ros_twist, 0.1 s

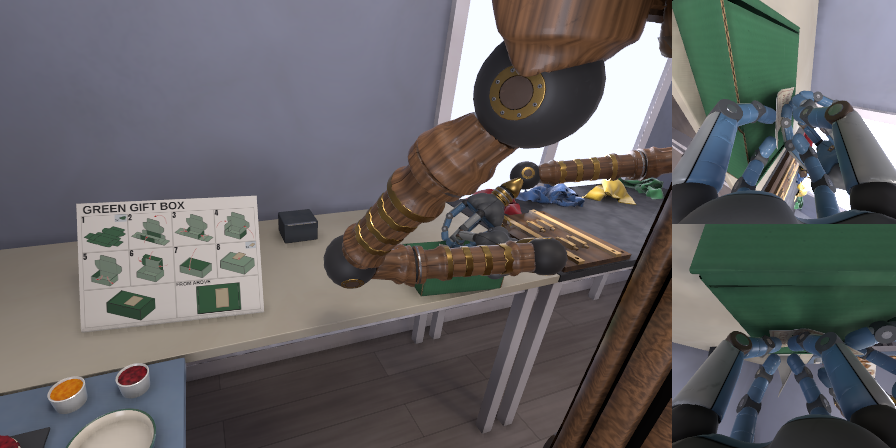R 557 -95 105, 9 69 -72, -63 60 50, 20, tips 0 -19 178, 20 1 179, 0 21 179, -21 0 179. L 479 -94 114, 88 -10 -46, 40 67 62, 43, tips 0 31 179, 29 2 175, -3 -32 174, -32 0 179. Base. Camera -253 598 632, 84 -32 -44, -34 -94 4

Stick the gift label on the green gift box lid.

right_twist: {linear: {x: 0.000, y: 0.000, z: 0.000}, angular: {x: 0.00, y: 0.00, z: 0.00}}
right_gripper: {position: 0.041}
right_thumb: {thumb_x: 0.000, thumb_y: 0.000, thumb_z: 0.000}
right_index: {index_x: 0.000, index_y: 0.000, index_z: 0.000}
right_middle: {middle_x: 0.000, middle_y: 0.000, middle_z: 0.000}
right_ring: {ring_x: 0.000, ring_y: 0.000, ring_z: 0.000}
left_twist: {linear: {x: 0.000, y: 0.000, z: 0.000}, angular: {x: 0.00, y: 0.00, z: 0.00}}
left_gripper: {position: 0.057}
left_thumb: {thumb_x: 0.000, thumb_y: 0.000, thumb_z: 0.000}
left_index: {index_x: 0.000, index_y: 0.000, index_z: 0.000}
left_middle: {middle_x: 0.000, middle_y: 0.000, middle_z: 0.000}
left_ring: {ring_x: 0.000, ring_y: 0.000, ring_z: 0.000}
cmd_vel: {linear: {x: 0.000, y: 0.000}, angular: {z: 0.00}}
